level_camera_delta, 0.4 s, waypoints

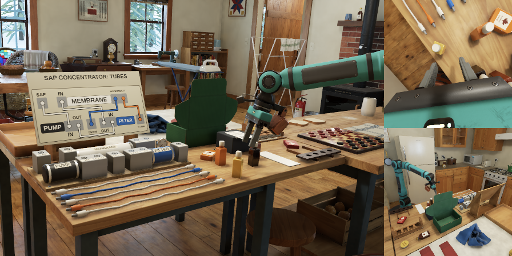R 227 370 1361, -28 96 -6, -26 -1 97, 52. Base. Camera 495, 1 24 97, 100 -5 0

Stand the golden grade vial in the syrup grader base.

R479499481501440498500 B500500500
